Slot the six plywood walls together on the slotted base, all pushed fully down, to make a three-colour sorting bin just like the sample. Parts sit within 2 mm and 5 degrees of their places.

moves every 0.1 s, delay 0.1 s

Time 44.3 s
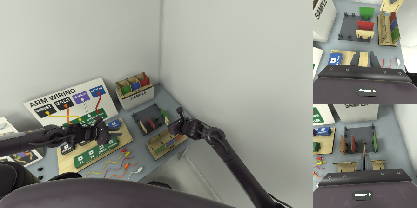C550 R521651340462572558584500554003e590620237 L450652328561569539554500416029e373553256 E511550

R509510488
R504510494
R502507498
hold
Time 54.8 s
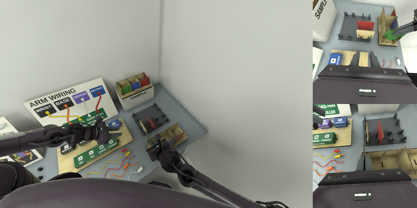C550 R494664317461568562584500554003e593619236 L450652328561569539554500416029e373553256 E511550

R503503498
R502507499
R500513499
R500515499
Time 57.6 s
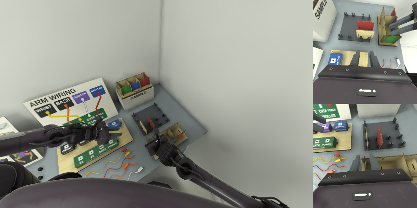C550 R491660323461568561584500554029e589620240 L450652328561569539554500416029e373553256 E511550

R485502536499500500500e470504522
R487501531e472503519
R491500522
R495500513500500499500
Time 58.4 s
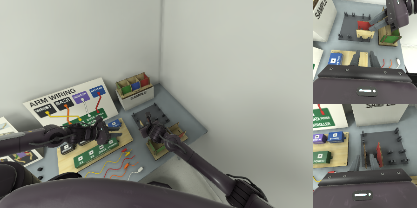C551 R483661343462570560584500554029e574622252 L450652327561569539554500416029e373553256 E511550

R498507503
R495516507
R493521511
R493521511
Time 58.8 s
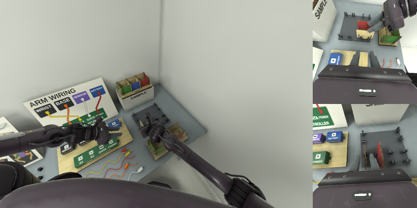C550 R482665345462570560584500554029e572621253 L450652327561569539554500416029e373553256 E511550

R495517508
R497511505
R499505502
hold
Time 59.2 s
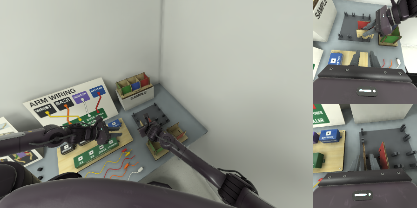C551 R479673349462570560584500554029e568621256 L450652327561569539554500416029e373553256 E511550

hold
R500499499500499500471
hold
R501499499
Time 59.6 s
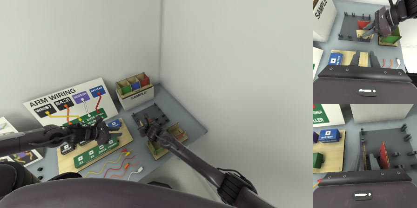C551 R479673349461570560584500554029e568621257 L450652327561569539554500416029e373553256 E511550

hold
hold
hold
hold
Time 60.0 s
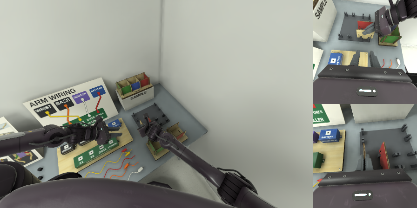C551 R479673349461570560584500554003e568621257 L450652327561569539554500416029e373553256 E511550

hold
R501490499e498501498
R501479499
R501469499
R502462498
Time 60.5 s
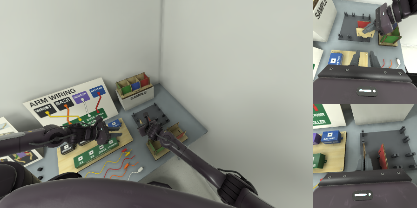C551 R479669349461570560584500554003e568621256 L450652327561569539554500416029e373553256 E511550

R508461494e505501496
R515466488e509503489
R524478481e517503482
R531489476e524502477
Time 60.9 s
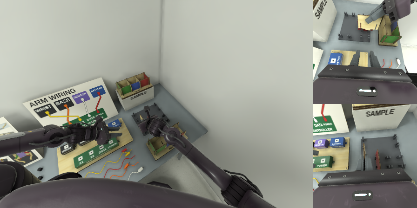C551 R483653346461570560584500554003e572621254 L450652327561569539554500416029e373553256 E511550

R536496472e529500471
R538499471e531498469
R535501473e529495471
R530501477500501500500e525494475
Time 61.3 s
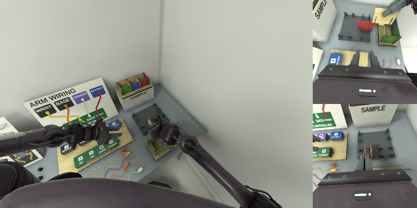C550 R497650335461570560584500554003e584621241 L450653327561569539554500416029e373553256 E511550

R524504481
R520509484
R513511490
R506510496
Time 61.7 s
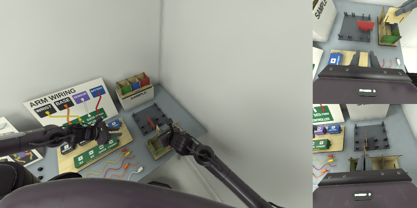C550 R508652327462570560584500554003e594618232 L450652328561569539554500416029e373553256 E511550

R502506498
hold
hold
hold
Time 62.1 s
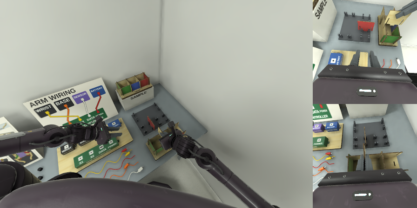C550 R510655326462570560584500554003e596617230 L450653328561569539554500416029e373553256 E511550

R501507499
R501514499
R500518499
R500518499
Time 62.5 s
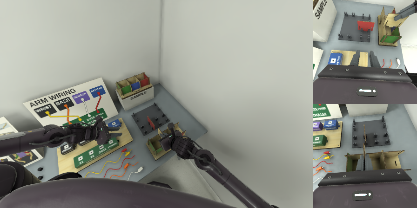C550 R510659326462570560584500554003e596617230 L450652328561569539554500416029e373553256 E511550

R500515499
R501510499e496502497
R502505498
R503503497
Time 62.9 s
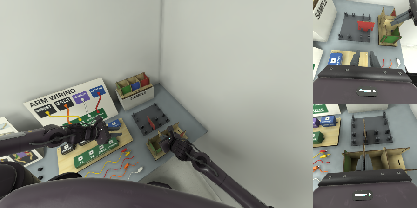C550 R509665326462570560584500554003e595618230 L450653328561569539554500416029e373553256 E511550

R502507498
R500513499
R499515500
R500514499
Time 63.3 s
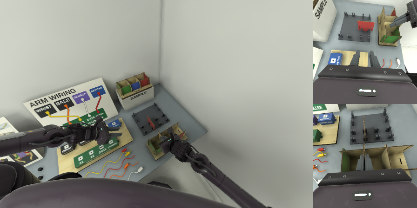C550 R510670326462570560584500554003e595618229 L450653328561569539554500416029e373553256 E511550

R501511499
R501507499
R501503499
hold
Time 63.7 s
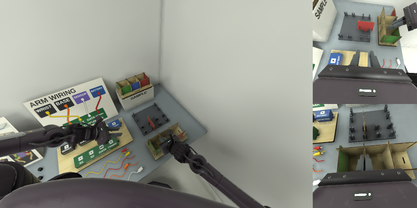C550 R510674326462570560584500554003e594619230 L450653328561569539554500416029e373553256 E511550

hold
R501503499500500500526
hold
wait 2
R500498499
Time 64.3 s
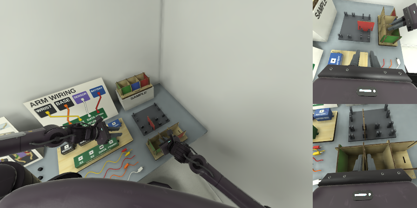C550 R510675326462570560584500554021e594619230 L450653328561569539554500416029e373553256 E511550

hold
hold
hold
hold
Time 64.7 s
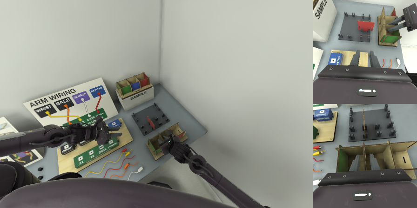C550 R510674326462570560584500554029e594619230 L450653328561569539554500416029e373553256 E511550

R501489499
R500478500
R500471501
R498469504e499501504
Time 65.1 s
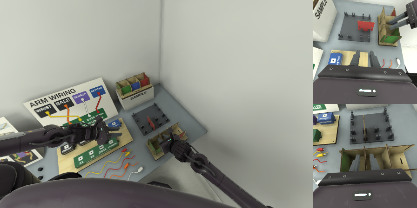C550 R509668326462570560584500554029e595618230 L450653328561569539554500416029e373553256 E511550

R493477513
R487489522499499500500
R483497531498500499500
R481501535498500499500
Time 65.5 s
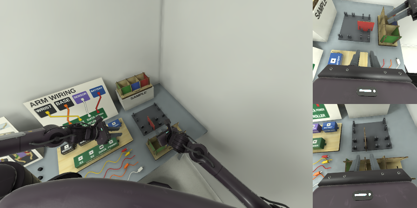C550 R505660334462571560584500554029e591620235 L450652328561569539554500416029e373553256 E511550

R480502534498500499500
R483502530e472502527
R488501521499500499500
R494500512
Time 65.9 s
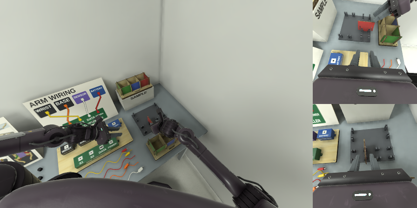C551 R497662348463573558584500554029e579621248 L450653327561569539554500416029e373553256 E511550

R498499504
R500499500
hold
R500499499
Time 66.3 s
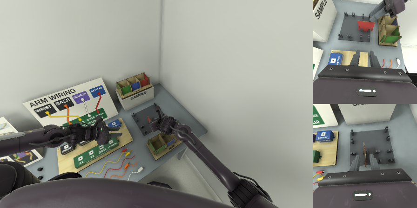C551 R496662351464573557584500554029e576621252 L450652327561569539554500416029e373553256 E511550

R500500500
R498507503
R496515507
R494520510
R493521512
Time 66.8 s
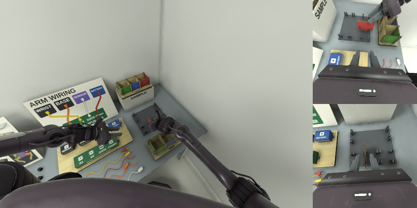C550 R495665352463573557584500554029e574621254 L450652327561569539554500416029e373553256 E511550

R494517509
R497511505
R499505501
hold
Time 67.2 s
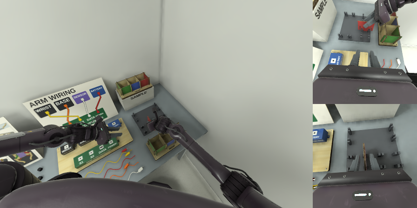C551 R492673357463573557584500554029e571620257 L450653327561569539554500416029e373553256 E511550

hold
R501499499500500500471
hold
hold
hold
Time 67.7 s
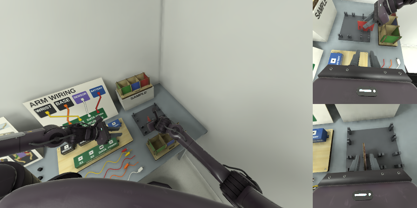C551 R492673357464573557584500554029e570620258 L450652327561569539554500416029e373553256 E511550

hold
hold
hold
hold
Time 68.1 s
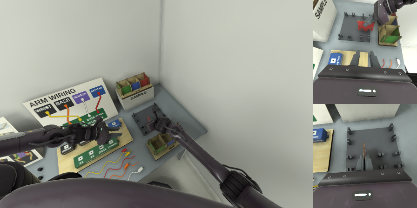C551 R492673357463573557584500554003e570620258 L450652327561569539554500416029e373553256 E511550

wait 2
R501490499
R501479499e499501499
R501469499e499501499
R503463498e501500500
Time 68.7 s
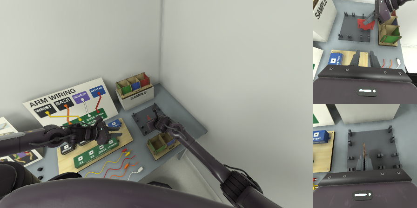C551 R492669357464573557584500554003e571620257 L450652327561569539554500416029e373553256 E511550

R510462497e503499499
R518466495e506501495
R529477492e511502489
R538489490e516502484
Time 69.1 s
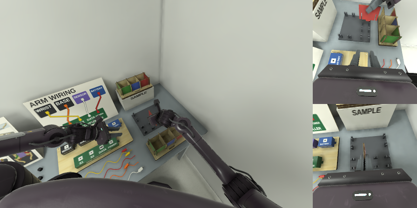C551 R496653356464573557584500554003e573620256 L450652327561569539554500416029e373553256 E511550

R544496488e520501481
R548499487e522500480
R549500488e523498480
R547500488e523496482
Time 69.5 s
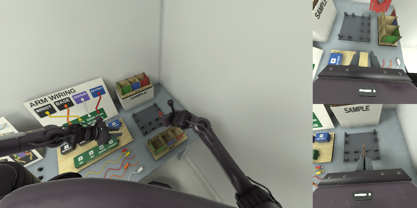C551 R514651351464573557584500554003e582621247 L450653327561569539554500416029e373553256 E511550

R542500489e521495484
R537501490e517495486
R531504492
R525507494
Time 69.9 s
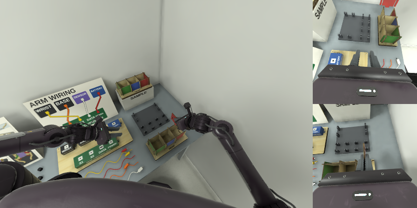C550 R533651347463573557584500554003e591619239 L450653327561569539554500416029e373553256 E511550

R515510496
R507510498
R502506498
hold
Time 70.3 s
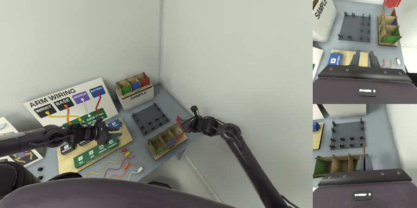C550 R540655345463573557584500554003e594618235 L450653327561569539554500416029e372553256 E511550

hold
hold
R500506499
R500514499
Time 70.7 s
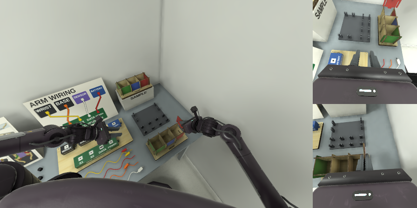C550 R540656345464573557584500554003e594618235 L450653327561569539554500416029e373553256 E511550

R500518499
R500518499e495503497
R500515499
R500510498
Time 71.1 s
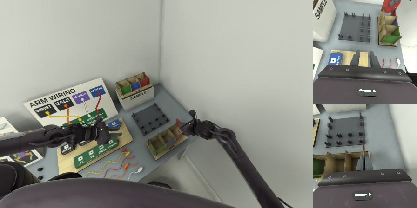C550 R540664345464573557584500554003e593618234 L450653327561569539554500416029e373553256 E511550

R502505498
R503503498
R502507498
R500513499
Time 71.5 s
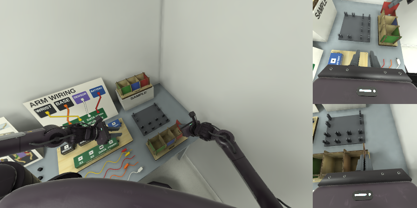C550 R540667345463573557584500554003e593619233 L450653327561569539554500416029e373553256 E511550

R500515500
R500514500
R501511499
R500507499
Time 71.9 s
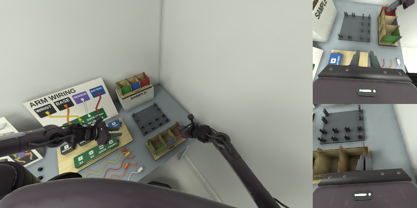C550 R540673345464574557584500554003e592619233 L450653327561569539554500416029e373553256 E511550

R500504499
hold
hold
R501503499500500501526
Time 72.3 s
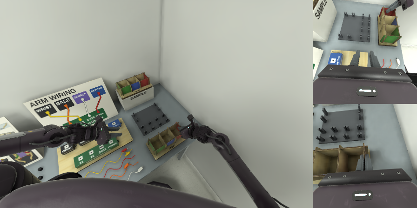C550 R540674346464573558584500554003e592619234 L450653328561569539554500416029e373553257 E511550

hold
R500503499500500500500
hold
hold
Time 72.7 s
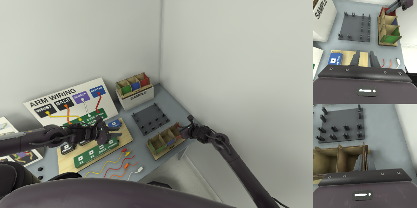C550 R540675345463574557584500554020e592619233 L450653328561569539554500416029e373553256 E511550

hold
R501498498
hold
hold
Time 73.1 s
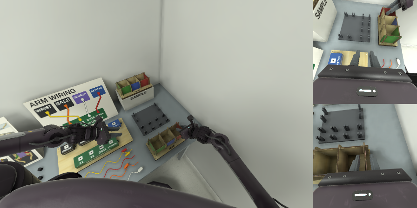C550 R540675345463573557584500554029e592619233 L450653327561569539554500416029e373553256 E511550

hold
R501491499
R501480499e501500501
R503469498e502499501
R505461496e506497502
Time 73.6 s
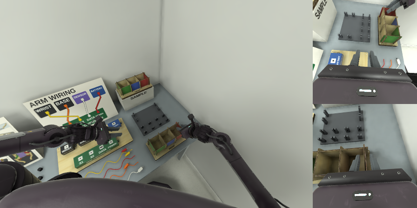C551 R540670345463573558584500554029e593619232 L450653327561569539554500416029e373553256 E511550

R514460494e511493501
R521464491e515491499
R523470489e515491498
R521476490
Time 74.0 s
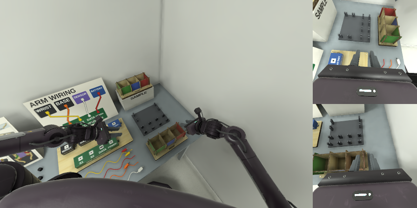C550 R545654343464573558584500554029e597616232 L450653328561569539554500416029e373553256 E511550

R515483492
R509489495
R504495497
hold
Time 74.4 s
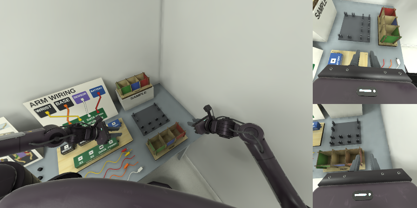C550 R552646340463573557584500554029e602613230 L450652328561569539554500416029e372553256 E511550

hold
hold
hold
hold
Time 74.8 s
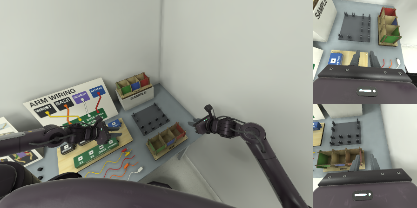C550 R552646340463573557584500554029e602613230 L450652328561569539554500416029e373553256 E511550

hold
hold
hold
hold
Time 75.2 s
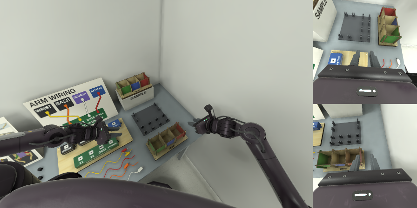C550 R552646340463573557584500554029e602613230 L450652327561569539554500416029e373553256 E511550

done
